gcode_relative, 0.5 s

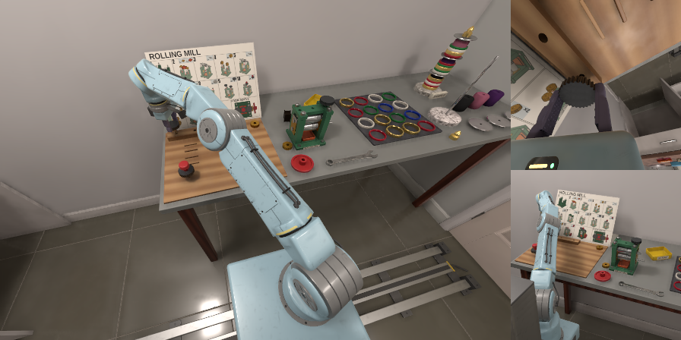R 672 335 76, -1 0 -100, -92 38 1, 48. Base. Camera 14 166 556, 61 -16 -78, -25 -97 0

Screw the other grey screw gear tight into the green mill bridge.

G91 G1 X-22.0 Y-56.9 Z44.6 A0.0 B0.1 C6.1 S38.8
